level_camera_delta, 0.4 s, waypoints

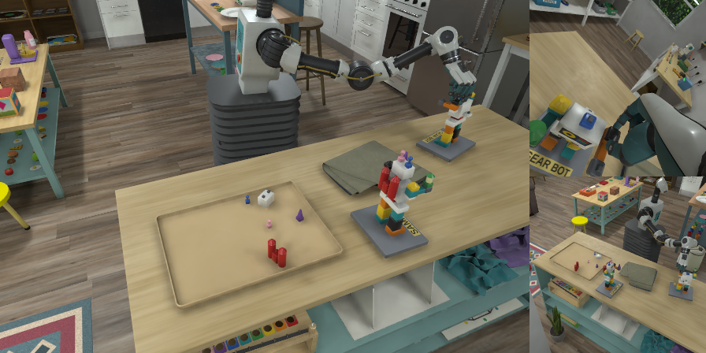R 693 607 1218, 0 100 0, 59 0 -81, 10, tips 15 28 124, 15 62 125, 7 45 63, -10 43 56, -22 42 51. Base. Camera 833, 0 62 79, 100 1 0

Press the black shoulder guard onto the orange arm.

R500500500500500500499t500498500i500501500m500500500r500500500l501499500 B500500500
